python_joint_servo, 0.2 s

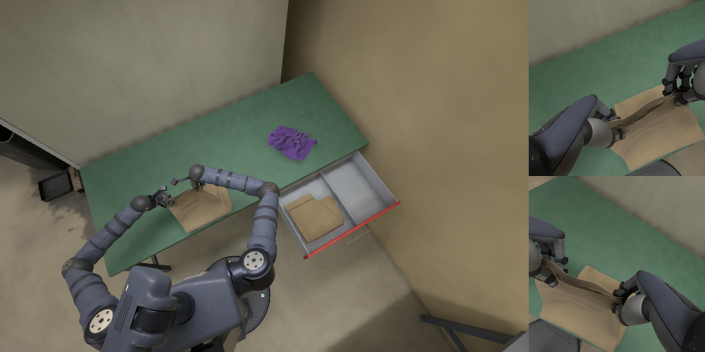R joints 62 30 -70 92 60 -79 54, 538 -71 1031, -39 13 -91, 92 13 -37, 0, tips 15 45 122, 22 58 127, 4 57 126, -13 49 122, -28 52 109. L joints 58 34 -72 102 54 -74 81, 516 56 1022, -30 -38 -88, -92 -13 37, 0, tips 15 -37 126, 21 -52 126, 3 -50 127, -13 -47 121, -28 -49 109. Torso joints 860. Base. Camera 47 -230 2183, 35 -15 -92, -36 -93 1
right.servo_j([1.078, 0.521, -1.226, 1.606, 1.041, -1.371, 0.950])
right.gripper.move(0.000)
right.move_thumb(0.015, 0.045, 0.122)
right.move_index(0.022, 0.058, 0.127)
right.move_middle(0.004, 0.057, 0.126)
right.move_ring(-0.013, 0.049, 0.122)
right.move_little(-0.028, 0.052, 0.109)
left.servo_j([1.009, 0.598, -1.253, 1.772, 0.936, -1.288, 1.417])
left.gripper.move(0.000)
left.move_thumb(0.015, -0.037, 0.126)
left.move_index(0.021, -0.052, 0.126)
left.move_middle(0.003, -0.050, 0.127)
left.move_ring(-0.013, -0.047, 0.121)
left.move_little(-0.028, -0.049, 0.109)
torso.move(0.860)
base.move(0.000, 0.000, 0.000)

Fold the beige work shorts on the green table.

right.servo_j([1.078, 0.522, -1.226, 1.606, 1.042, -1.372, 0.950])
right.move_thumb(0.021, 0.079, 0.100)
right.move_index(0.019, 0.031, 0.113)
right.move_middle(0.005, 0.044, 0.119)
left.servo_j([1.009, 0.598, -1.253, 1.772, 0.937, -1.288, 1.417])
left.move_thumb(0.022, -0.085, 0.097)
left.move_index(0.018, -0.027, 0.113)
left.move_middle(0.005, -0.035, 0.118)
left.move_ring(-0.013, -0.048, 0.121)
left.move_little(-0.028, -0.050, 0.109)
